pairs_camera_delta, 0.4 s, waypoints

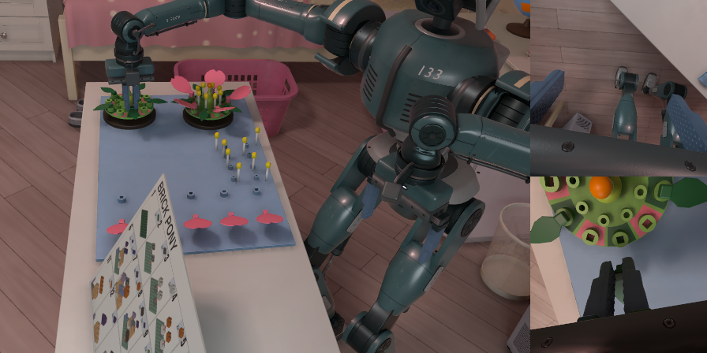R -343 -186 1439, -11 79 61, 93 -14 35, 10. L 210 89 901, -10 78 61, -63 -52 57, 110. Base. Camera 858, 10 -78 -61

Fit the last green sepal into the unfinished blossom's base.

R: position x=-3 y=-20 z=+19 rotation rx=+0.0 ry=-0.6 rz=-0.5 grip=-10 | L: position x=+0 y=+0 z=+0 | base forward=+0 left=+0 turn_left=+0.0
